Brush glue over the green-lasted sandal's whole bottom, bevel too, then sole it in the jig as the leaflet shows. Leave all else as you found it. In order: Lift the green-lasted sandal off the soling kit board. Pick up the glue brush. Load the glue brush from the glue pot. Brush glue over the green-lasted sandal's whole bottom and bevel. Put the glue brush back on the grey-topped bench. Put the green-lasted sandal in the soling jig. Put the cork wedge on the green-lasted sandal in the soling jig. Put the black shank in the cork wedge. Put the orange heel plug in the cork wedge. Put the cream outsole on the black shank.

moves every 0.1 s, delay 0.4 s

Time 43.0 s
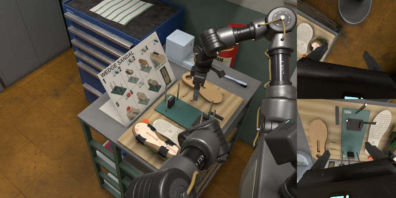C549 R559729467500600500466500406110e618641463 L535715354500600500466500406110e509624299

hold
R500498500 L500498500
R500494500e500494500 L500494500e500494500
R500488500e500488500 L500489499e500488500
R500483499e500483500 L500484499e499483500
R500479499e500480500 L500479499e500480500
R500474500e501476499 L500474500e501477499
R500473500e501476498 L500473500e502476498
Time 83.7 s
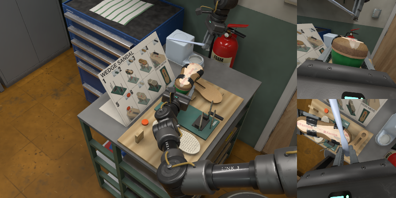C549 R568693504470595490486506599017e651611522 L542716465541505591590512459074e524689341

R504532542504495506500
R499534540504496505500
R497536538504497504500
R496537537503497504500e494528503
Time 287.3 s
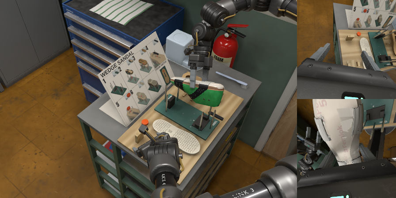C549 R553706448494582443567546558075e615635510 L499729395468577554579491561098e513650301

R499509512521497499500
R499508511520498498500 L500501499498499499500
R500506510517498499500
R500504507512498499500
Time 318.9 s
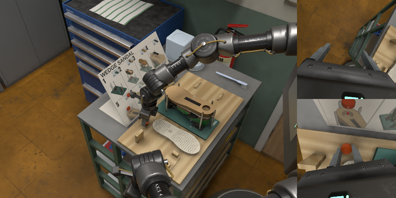C549 R498769453487599504531500595032e557666462 L485737352464592516539500592098e519647286

R509460500e502463523
R512452500499500499500
R516449500
R522452499499500498500
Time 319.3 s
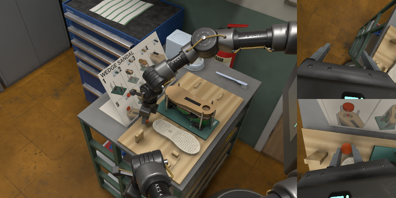C549 R499762453487599504531500595032e557657468 L485737352464592516539500592098e519647286

R531458498
R540467497499500498500
R548481498
R553492498499501498500
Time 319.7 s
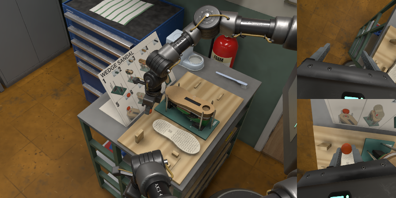C549 R504742452487599504531501595032e559640479 L485737352464592516539500592098e519647286

R553499497e515495523
R550501497499500498500e513497519
R548502497499500498500e512499517
R546501497
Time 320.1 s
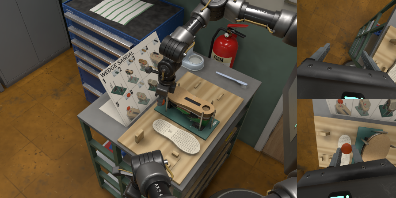C549 R522730452488599503531501595032e566633492 L485737352464592516539500592098e519647286

R545501497499500499500
R544501498
R542502498499500499500
R537501498
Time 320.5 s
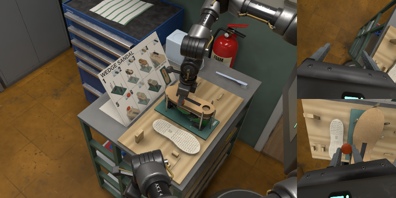C549 R543730450490599502532502595032e571632499 L485737352464592516539500592098e519647286

R528501498
R517501499500500499500
R508500499
R503500500500500499500
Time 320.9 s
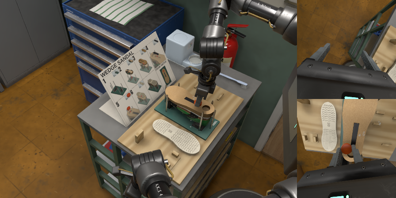C549 R561731450490599500532503595032e574633503 L485737352464592516539500592098e519647286

hold
hold
hold
hold
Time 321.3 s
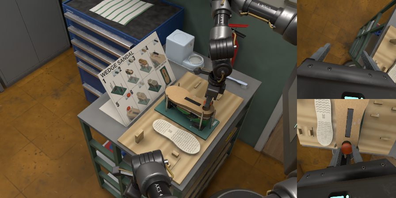C549 R567731449491600500532503595032e574634503 L485737352464592515539500592098e519647286

hold
hold
hold
hold
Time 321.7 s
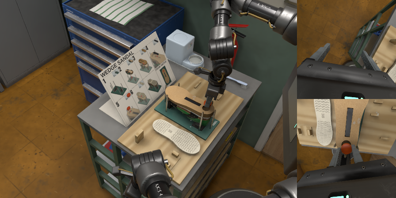C549 R567731449491600500532503595032e574634503 L485737352464592515539500592098e519647286

hold
hold
hold
R499506499500501500500
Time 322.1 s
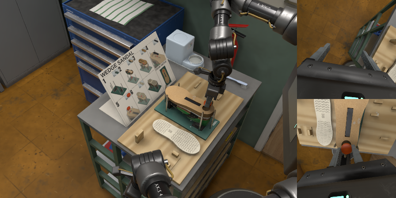C549 R567731449491600500532503595032e574634503 L485737352464592515539500592098e519647286

R498512499e496508496
R499515499
R500513499
R500511500
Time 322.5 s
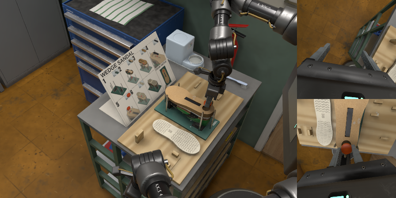C549 R567731449491600500532503595032e574635503 L485737352464592515539500592098e519647286

R500508500
hold
R500501500
hold
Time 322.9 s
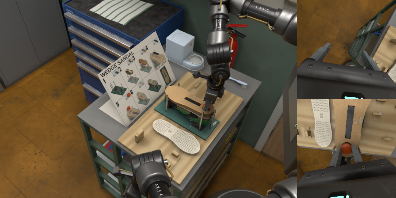C549 R567736449491600500533503594032e573638502 L485737352464592515539500592098e519647286

hold
hold
hold
hold
